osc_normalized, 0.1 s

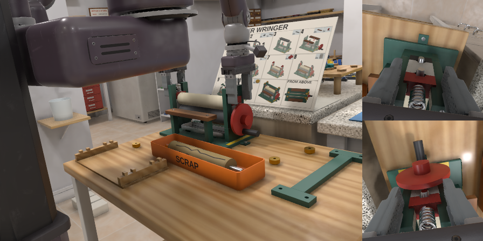R 492 -85 142, 0 0 -100, -99 16 0, 57. L 544 209 143, -1 0 -100, 98 -18 -1, 57. Base. Camera -287 -520 324, 73 63 -26, 63 -77 -10

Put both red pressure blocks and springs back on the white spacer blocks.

[-0.016, -0.048, 0.033, 0.000, 0.000, -0.060, -0.11, 0.003, 0.017, 0.019, 0.000, 0.000, 0.000, -0.21, 0.000, 0.000, 0.000]
